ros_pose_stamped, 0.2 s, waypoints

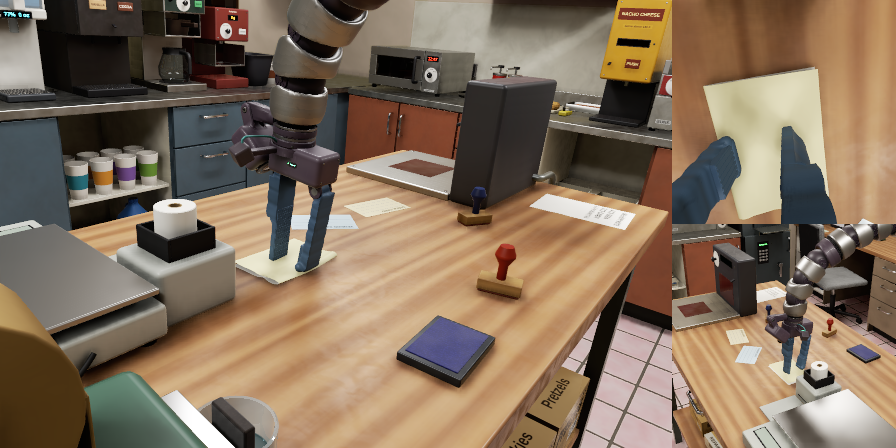R 623 -359 15, 9 -3 -100, 97 -23 10, 43. Camera 267 313 361, 34 -87 -36, -92 -39 7
pose: {position: {x: 0.6226, y: -0.3587, z: 0.0153}, orientation: {x: 0.785, y: 0.617, z: 0.029, w: 0.040}}
gripper: {position: 0.0428}

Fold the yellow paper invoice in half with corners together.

pose: {position: {x: 0.6154, y: -0.3552, z: 0.0451}, orientation: {x: 0.785, y: 0.617, z: 0.033, w: 0.045}}
